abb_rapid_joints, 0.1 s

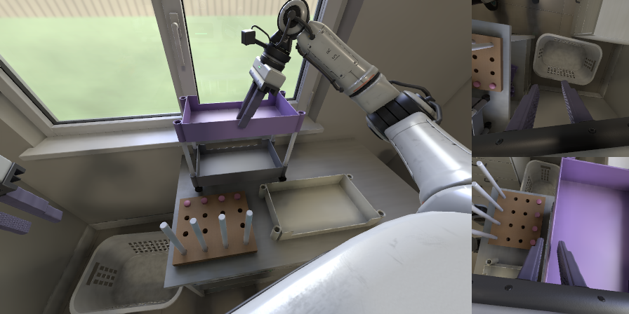R joints 82 49 -54 86 -83 100 145, 530 -237 1113, 13 39 -91, 96 -29 1, 28. L joints 98 59 -85 108 95 -96 -130, 452 280 1044, 9 -2 -100, -1 100 -2, 44. Torso joints 399. Base. Head -25 44. Camera 144 -35 1372, 65 -31 -69, -42 -91 0
T_ROB_R: MoveAbsJ [81.8,48.9,-53.7,85.8,-83.3,99.8,144.7], vmax, fine, tool0;
T_ROB_R: g_MoveTo 27.6;
T_ROB_L: MoveAbsJ [98.0,59.4,-85.3,108.2,94.5,-95.5,-130.1], vmax, fine, tool0;
T_ROB_L: g_MoveTo 43.6;
Set_torso [398.5];
Set_base [0.0,0.0,0.0];
Set_head [-25.1,43.9];

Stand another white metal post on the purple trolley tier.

T_ROB_R: MoveAbsJ [85.8,47.8,-52.6,84.2,-81.5,103.5,145.8], vmax, fine, tool0;
T_ROB_R: g_MoveTo 39.6;
T_ROB_L: MoveAbsJ [98.1,59.4,-85.3,108.3,94.6,-95.6,-130.1], vmax, fine, tool0;
